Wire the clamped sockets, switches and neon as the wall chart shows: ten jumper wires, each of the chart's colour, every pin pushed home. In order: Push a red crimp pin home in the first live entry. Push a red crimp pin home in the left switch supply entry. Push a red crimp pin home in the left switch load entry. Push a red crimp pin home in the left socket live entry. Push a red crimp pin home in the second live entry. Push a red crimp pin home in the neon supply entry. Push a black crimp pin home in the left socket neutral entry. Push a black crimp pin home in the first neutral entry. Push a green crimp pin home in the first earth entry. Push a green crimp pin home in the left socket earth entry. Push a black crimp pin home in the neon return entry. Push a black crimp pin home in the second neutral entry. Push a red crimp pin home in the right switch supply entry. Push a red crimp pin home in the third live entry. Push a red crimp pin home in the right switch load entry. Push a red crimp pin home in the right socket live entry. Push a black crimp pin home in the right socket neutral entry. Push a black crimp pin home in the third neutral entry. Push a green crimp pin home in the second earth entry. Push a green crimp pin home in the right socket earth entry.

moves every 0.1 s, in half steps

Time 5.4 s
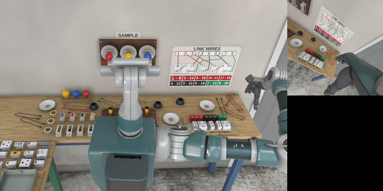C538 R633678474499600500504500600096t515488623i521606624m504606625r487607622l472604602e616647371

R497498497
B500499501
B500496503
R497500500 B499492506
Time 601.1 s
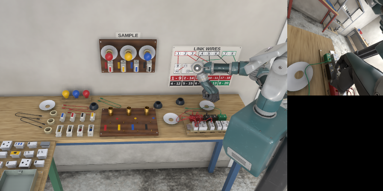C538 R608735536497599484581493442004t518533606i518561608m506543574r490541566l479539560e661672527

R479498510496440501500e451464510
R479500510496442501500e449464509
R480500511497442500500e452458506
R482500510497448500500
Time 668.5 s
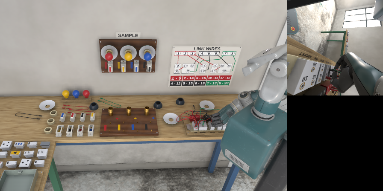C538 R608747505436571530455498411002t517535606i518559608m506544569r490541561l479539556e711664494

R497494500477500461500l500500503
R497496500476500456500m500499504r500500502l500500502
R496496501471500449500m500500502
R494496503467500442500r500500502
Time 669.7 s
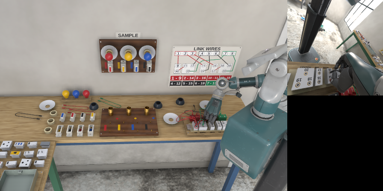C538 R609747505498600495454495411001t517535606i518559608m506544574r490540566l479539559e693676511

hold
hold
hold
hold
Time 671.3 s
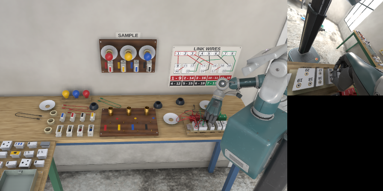C538 R609747504498600495454495411000t517539607i519552609m507544574r490540566l479539559e693676511

R499510499t503521485i504481485m500500497r500500497l500500497
R500518497t505527478i506476478
R500524497i506476479m500500497r500500497l501500497
R500530497m500500497r500500497l501501498
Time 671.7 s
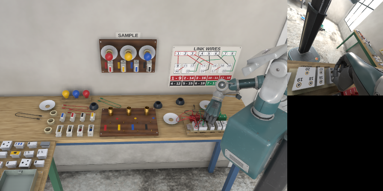C538 R609750505497600495454495411000t518541605i519552607m507544570r490540562l479539556e692677511

R500532497t505525480i506476480m500500497r500500497l501501498
R503532497m500500497r500500497l500500498
Ri506476482m500500497r500500497l500500498
Rt505525483m500500497l500500498
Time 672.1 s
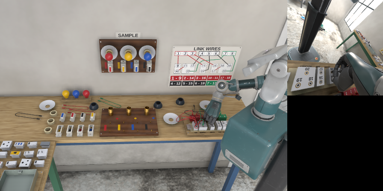C538 R609750504497600496454495411000t518541604i519552605m507544567r490540559l479540554e692677511

Rm500500497r500501498l500501498
Rm500500497
R504530499m500501498l500501499
R504532499r499501499l500501499
hold
Rr499501499
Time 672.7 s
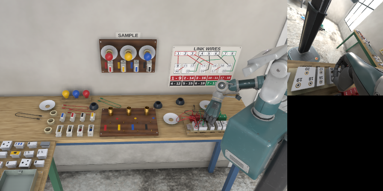C538 R609750504497600496454495411000t518541603i519553605m507545563r490541557l478542551e692677511

Rt504524484r500502499
Ri505476484
R501528499
R503516497
R503502497
R503496497t504525482i505476482
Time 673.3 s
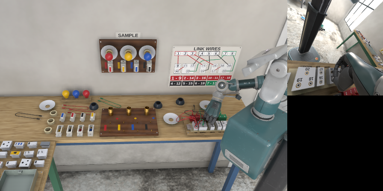C538 R609750504497600496454495411000t518541604i519552606m507545563r490543556l478542551e692677511

R501494499i506476481
R500496497t505525480
hold
Ri506475479
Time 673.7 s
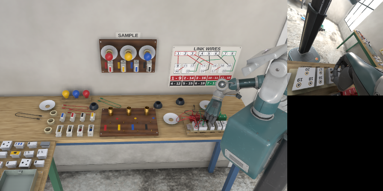C538 R609749505498600495454495411000t517541606i519552607m507545563r490543556l478542551e693677511

Rt505525479
Ri506476479
Rt503518486i504482486m500499502r500499502l500499501
Rt501504495i501497495m499499506r500499504l500499503
Rt500493500i499508500m499499510r500497507l501497506
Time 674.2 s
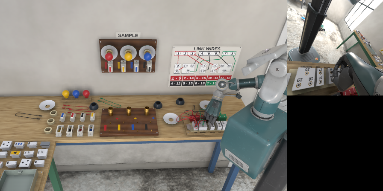C538 R609749504498600495454495411000t518540605i519553607m506544567r490542559l478541553e693676511

Rt500491501i499510501r500498507l501498507
R500500497t500491502i499509502m500500505r500499505
Rt500496501i499504501m500500503
Ri499500500m500500503r500500502
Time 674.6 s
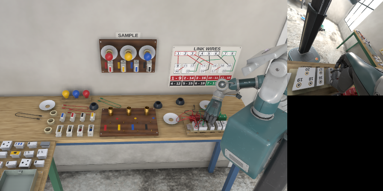C538 R609749505498600495454495411006t518532607i518562608m506543574r490540565l479539559e693676511

R500496497t500501500i500499500l500500501
R500480500500498500500
R497460509499494499500
R490448533497484494500
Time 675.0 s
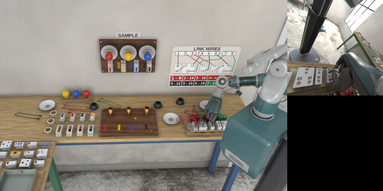C538 R609745505498600495456495410005t518533607i518562608m506543575r490540566l479539560e693676511

R483448557496470487500m500500499
R478462579494458483500
R475478594494452480500
R475494599496448479500
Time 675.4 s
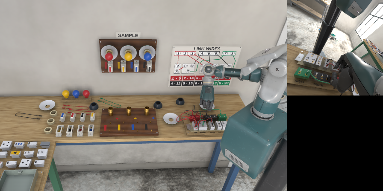C538 R606736521510599492481494402005t518533607i518562608m506543574r490540566l479539560e676679520

R475508596498446479500e365502541
R477534592501448479500e363488531
R479554586503454480500e363484519
R485566569504462484500e377494508
